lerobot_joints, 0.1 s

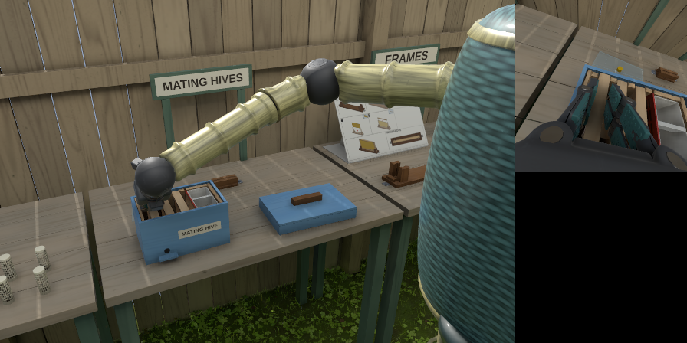R joints 86 -6 73 77 43 88 111, 828 268 999, 71 -24 -66, -32 -95 0, 21. Torso joints 792. Base. Camera -78 685 1553, 67 -60 -44, -67 -74 -2
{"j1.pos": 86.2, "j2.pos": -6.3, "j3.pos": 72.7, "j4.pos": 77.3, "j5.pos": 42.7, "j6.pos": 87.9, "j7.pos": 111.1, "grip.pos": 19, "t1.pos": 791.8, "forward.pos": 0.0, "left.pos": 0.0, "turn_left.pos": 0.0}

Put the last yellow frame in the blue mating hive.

{"j1.pos": 85.7, "j2.pos": -6.4, "j3.pos": 72.4, "j4.pos": 77.1, "j5.pos": 42.4, "j6.pos": 87.6, "j7.pos": 111.3, "grip.pos": 14, "t1.pos": 791.8, "forward.pos": 0.0, "left.pos": 0.0, "turn_left.pos": 0.0}
